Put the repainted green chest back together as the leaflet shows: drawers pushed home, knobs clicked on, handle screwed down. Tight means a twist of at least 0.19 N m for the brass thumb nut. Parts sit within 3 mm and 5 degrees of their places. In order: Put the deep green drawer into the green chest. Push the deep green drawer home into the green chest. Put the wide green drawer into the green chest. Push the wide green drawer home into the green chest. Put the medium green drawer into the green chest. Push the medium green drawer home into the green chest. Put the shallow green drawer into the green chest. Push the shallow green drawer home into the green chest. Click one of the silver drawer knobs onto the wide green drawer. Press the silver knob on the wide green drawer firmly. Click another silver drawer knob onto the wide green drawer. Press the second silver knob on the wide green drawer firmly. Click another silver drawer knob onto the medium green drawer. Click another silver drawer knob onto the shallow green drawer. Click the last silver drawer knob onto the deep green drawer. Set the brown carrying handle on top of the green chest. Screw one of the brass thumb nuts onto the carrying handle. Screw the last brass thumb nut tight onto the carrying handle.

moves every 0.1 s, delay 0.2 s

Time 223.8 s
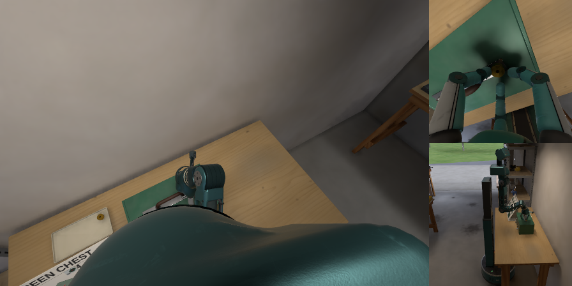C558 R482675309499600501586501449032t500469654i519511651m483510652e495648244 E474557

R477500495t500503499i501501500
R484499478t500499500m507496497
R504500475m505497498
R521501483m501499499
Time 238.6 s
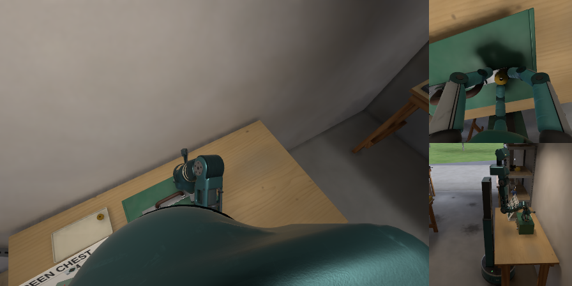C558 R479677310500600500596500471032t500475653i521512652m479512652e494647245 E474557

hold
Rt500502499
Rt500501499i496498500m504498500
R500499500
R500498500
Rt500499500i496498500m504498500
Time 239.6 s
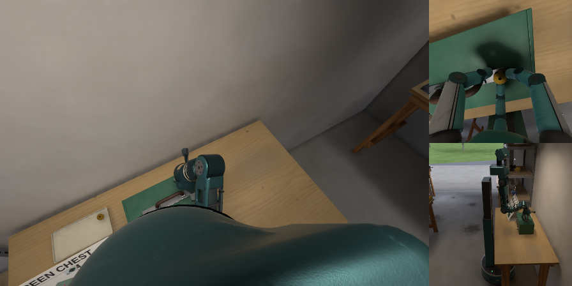C558 R479676310500600500595500470026t500474652i517510653m484509653e494647245 E474557

R499500500500526500500t500521491i474485483m525486483
R499500500500531500500t500526486i467481474m533481473
R499499500500527501500
R499499501501515500500
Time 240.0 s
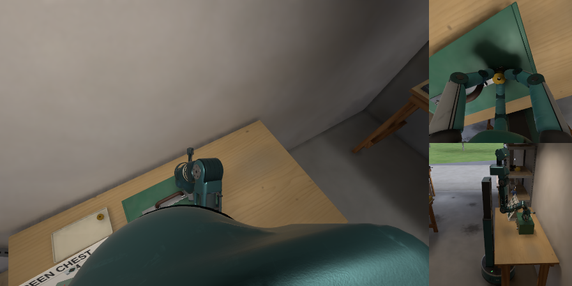C558 R479676310500600500583500444019t500479651i514508651m486508651e494647240 E474557

Rm530483475
hold
hold
R499499502500514500500
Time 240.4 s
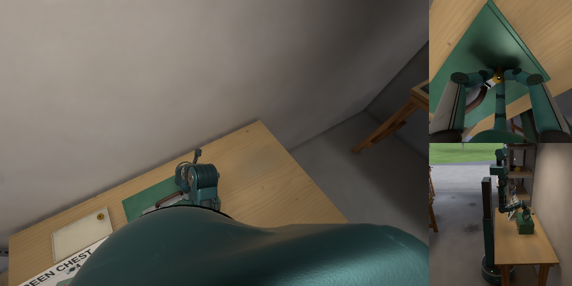C558 R479676310500600500571500429018t500478651i514508651m488507651e494647238 E474557

R499499502500526500500
R499499503501521500500
R500499503501509500500
R500499503
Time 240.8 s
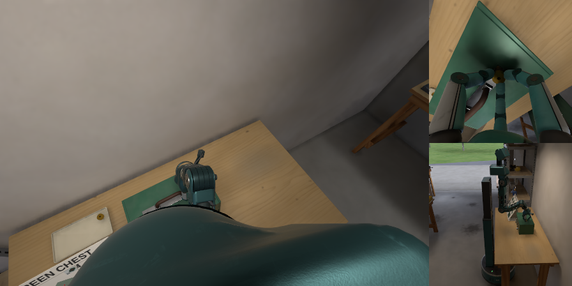C558 R479676310500600500557500418018t500478651i514508651m488507651e494647236 E474557

hold
Rt500520490i475485483m523486484
Rt500507497i491495495m509495495
Rt500499500i501500500m499500500
Rt500499500
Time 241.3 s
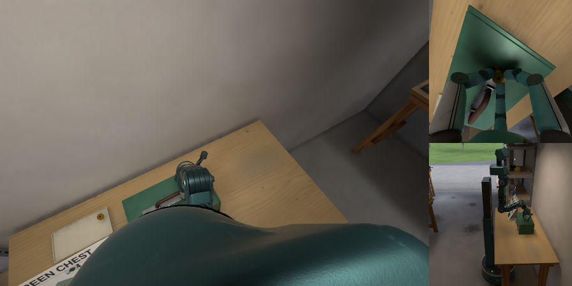C558 R479676310500600500551500414018t500478651i514508651m487507651e495647236 E474557

Rt500499500i501500500m499500500
Rt500499500m501500499
hold
hold
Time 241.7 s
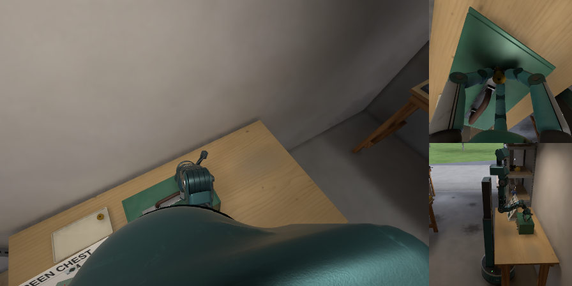C558 R479676310500600500550500414025t500476651i516509652m484509652e495647236 E474557

R500499501500498500500t500502500i499499499
R500499501500486500500t500503500m503498499
R500500501500473500500t500503500m503498498
R500500501500467500500
R500500500500467500500m504498498
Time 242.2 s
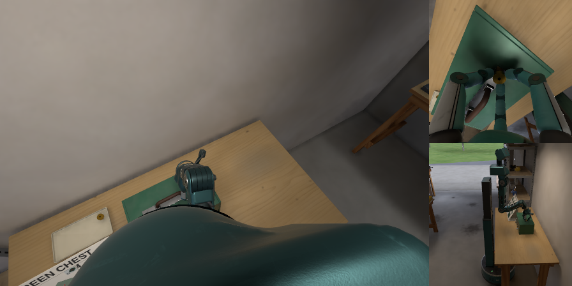C558 R479676310500600500562500421023t500478651i516509651m484509652e494647237 E474557

R500500500500472500500t500502499
R500500500499478500500i498499499m505497498
R500500501499482500500
R500500501499485500500t500502499
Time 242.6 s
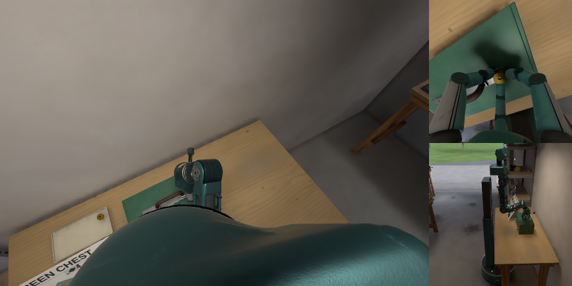C558 R479676310500600501590500457023t500478651i517510652m485509651e494647243 E474557

R500500500500491500500i497498498
R500500500500496500500t500503499
hold
Ri496498499m505497498
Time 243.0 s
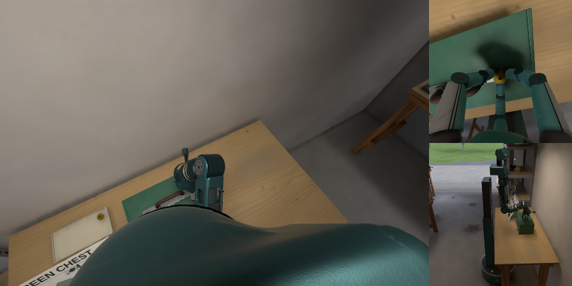C558 R479676310500600500596500471022t500479651i517510651m485509651e494647246 E474557

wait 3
R499500501i495497498m505497497
hold
hold
R499500501500501500500i494496498
Rt500513495i482490490m517490490
Rt500522488i471483479m529483479
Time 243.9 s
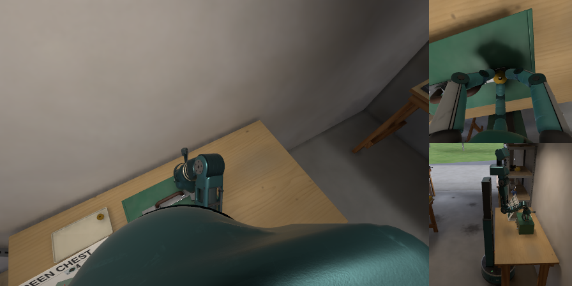C558 R479676310500600500596500471022t500479651i517510652m485509651e494647246 E474557

Rt500525486i468481475m532481475
R499500501500501501500
R499499501500505501500
R499499501500514500500
R499499501500523500500
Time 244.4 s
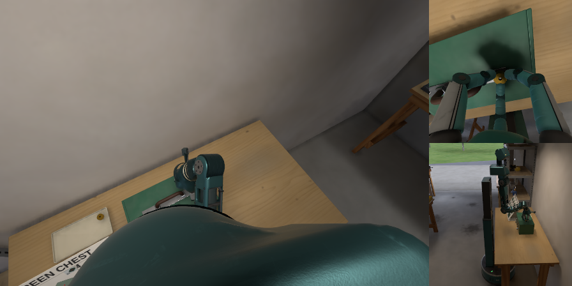C558 R479676310499600500595500469019t500482650i515509651m486508651e494647246 E474557

R499499500500530500500
R499499501501531500500
R499499501501521500500
hold
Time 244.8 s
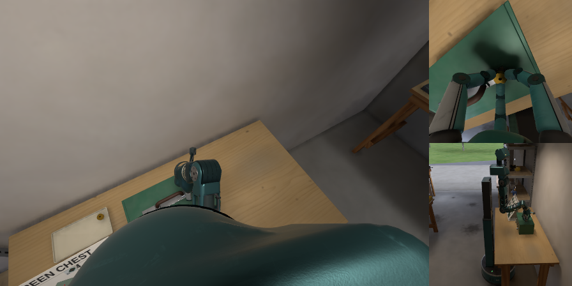C558 R479676310500600500579500439019t500481650i515509651m486508651e494647241 E474557

hold
hold
R500499501500516500500
R500499501500528500500
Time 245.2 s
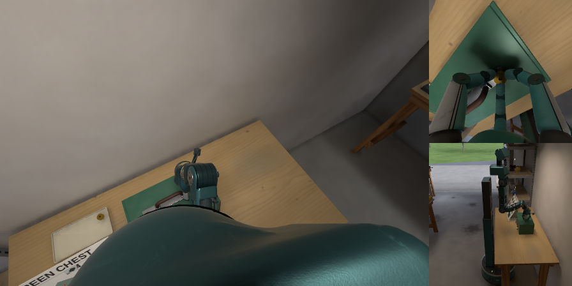C558 R479676310500600500572500430019t500481650i515509651m486508651e494647239 E474557

R499499501500522500500
hold
R500499503501503500500t500525485i468482475m529484477
hold
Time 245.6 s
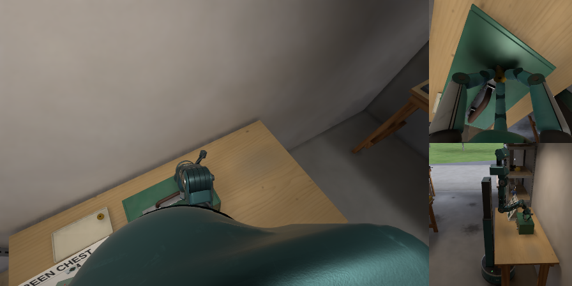C558 R479676310500600500552500414018t500480651i516509651m488507650e495647237 E474557

hold
Rt500520490i474486483m522487485
Rt500507497i491495496m508495496
Rt500499500i500500501m499500500
Rt500499500i501500500
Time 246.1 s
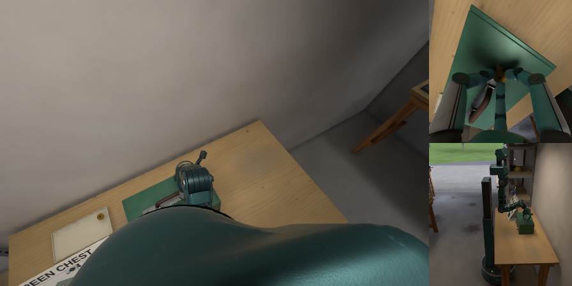C558 R479676310500600500551501414019t500480651i516509652m487507651e495647236 E474557

Rt500498500m499500499
Ri500500499
hold
Rt500501500m503499499
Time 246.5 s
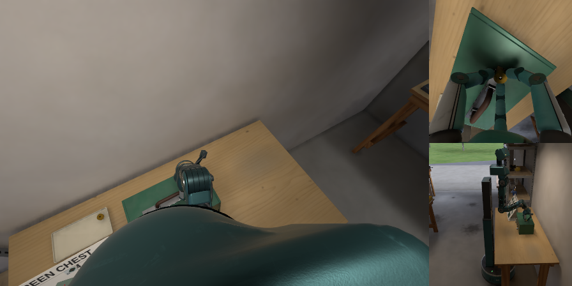C558 R479676310500600501550501414025t500478651i518510652m484509651e495647236 E474557

R501500500500498500500t500502500i499499499
R501500501499486500500m503498499
R500500501499473500500
R500500501500466500500m504498498
R501500501500466500500
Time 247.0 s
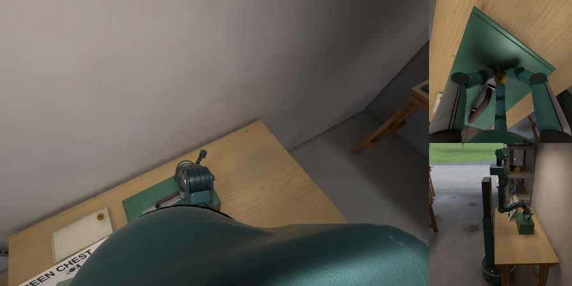C558 R479676310500600500561500421024t500479651i518510651m484509651e494647238 E474557

R501500500500472500500m505497498
R500500501500479500500i498499499
R500500501500482500500
R501500501500484500500
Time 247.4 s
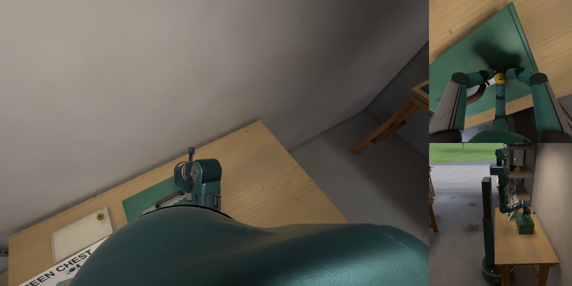C558 R479676310500600500587500451024t500479651i518510651m484509651e494647242 E474557

R500500501500490500500m505497497
Rm506497497
hold
hold
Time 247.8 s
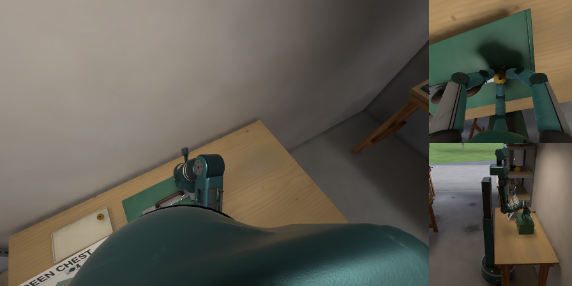C558 R479676310500600501596500471023t500479651i518510651m484509651e494647246 E474557

R500501501t500502501i502501501m498501501
R500501501499501500500m497502501
Rt500498501i501501501m499501501
Rt500509496i487493494m513493494
R500500500500501500500t500519490i475486485m525486485
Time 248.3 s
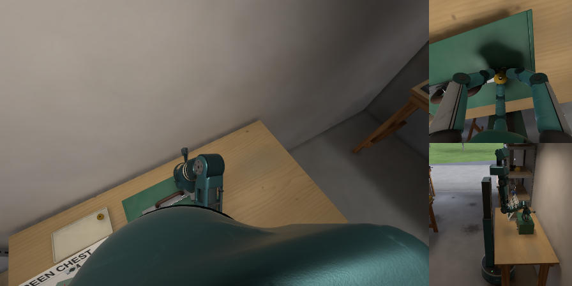C558 R479676310500600500596500471025t500480652i519511652m483510651e494647246 E474557

R500500500500504500500t500513494i484491492m518490491
R500499500501514500500t500514493i483490490m519489489
R500499500501524500500t500516491i480488487m522487486
R500500500500530500500t500519490i476486485m526485483
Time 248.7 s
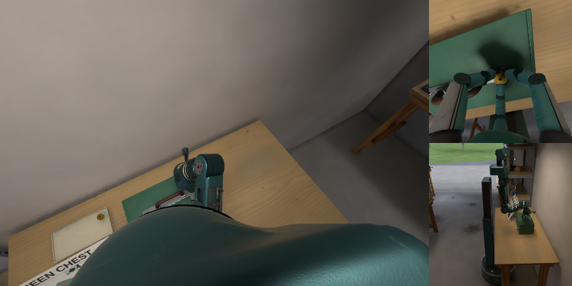C558 R479676310500600500595500468020t500481651i516509651m485509651e494647246 E474557

R500500500500530500500t500522488i473485482m528483480
R500499501501520500500t500525486i471483479m531482477
Rt500522488i474485482m527484480
Rt500524486i471483479m530482477
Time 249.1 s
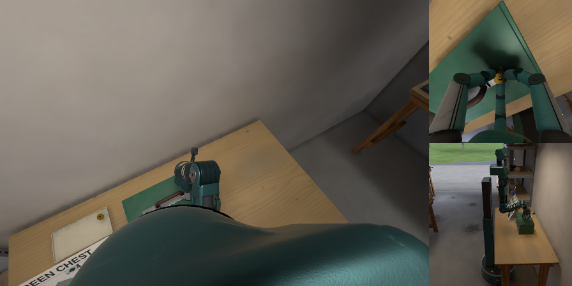C558 R479676310500600500573500432019t500481651i515509650m485508651e494647239 E474557

R500499501500501500500t500525485i470483477m532481475
Rm532481475
hold
R500499501500503500500
R500500500500515500500
R500499500500526500500
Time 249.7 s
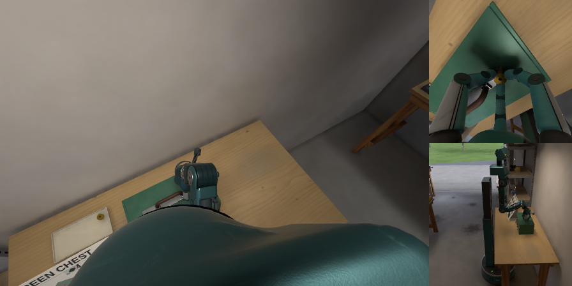C558 R479676310500600500571500430019t500482651i515509650m485509651e494647239 E474557

R500499501500521500500
hold
R500499500501503500500
hold
